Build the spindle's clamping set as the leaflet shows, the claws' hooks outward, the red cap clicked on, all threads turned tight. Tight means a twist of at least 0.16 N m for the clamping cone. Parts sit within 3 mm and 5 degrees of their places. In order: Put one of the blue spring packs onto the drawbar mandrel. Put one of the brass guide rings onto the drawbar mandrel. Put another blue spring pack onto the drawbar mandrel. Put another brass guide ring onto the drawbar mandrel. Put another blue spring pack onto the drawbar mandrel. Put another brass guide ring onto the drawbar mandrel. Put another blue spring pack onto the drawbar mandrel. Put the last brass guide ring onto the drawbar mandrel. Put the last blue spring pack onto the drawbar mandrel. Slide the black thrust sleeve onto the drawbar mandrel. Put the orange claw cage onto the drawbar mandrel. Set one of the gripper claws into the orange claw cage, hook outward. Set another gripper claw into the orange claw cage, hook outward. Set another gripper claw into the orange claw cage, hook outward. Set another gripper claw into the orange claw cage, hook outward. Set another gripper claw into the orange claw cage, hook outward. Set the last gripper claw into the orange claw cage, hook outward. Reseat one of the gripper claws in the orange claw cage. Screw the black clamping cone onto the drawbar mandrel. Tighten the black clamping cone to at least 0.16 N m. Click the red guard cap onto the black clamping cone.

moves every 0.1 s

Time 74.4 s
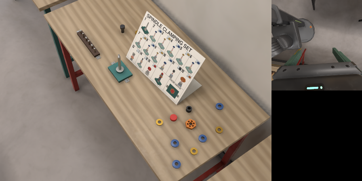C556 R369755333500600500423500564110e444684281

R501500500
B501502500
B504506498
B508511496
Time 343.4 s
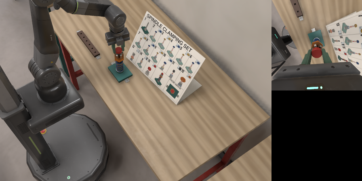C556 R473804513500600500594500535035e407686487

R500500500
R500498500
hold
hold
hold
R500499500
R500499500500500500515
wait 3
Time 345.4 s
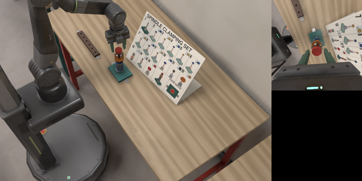C556 R473800513500600500594500535050e405685485

R502483494
R505478488
R506472482499499500500
R506466477
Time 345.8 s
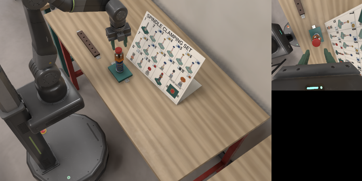C556 R475789507500600499594500535050e401684481

R506463475500500500530
R506463476501501500500
R506466479
R504473483
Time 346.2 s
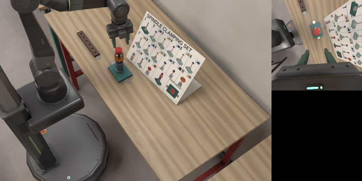C556 R478774497500600501594500535064e394683476

R503481487
R501491491
R499498493
R498501496499500500500
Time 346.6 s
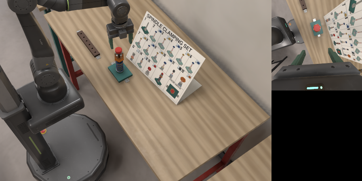C556 R478771493500600500594500535080e392683475

R499500499
hold
hold
hold
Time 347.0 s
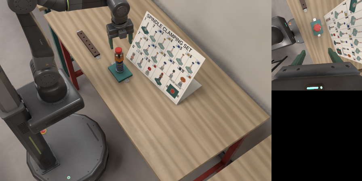C556 R478771493500600500594500535080e392683475

hold
hold
hold
hold
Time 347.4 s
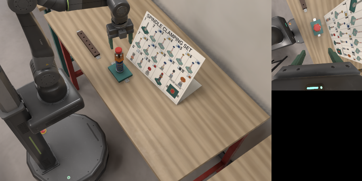C556 R478771493500600500594500535080e392683475

done
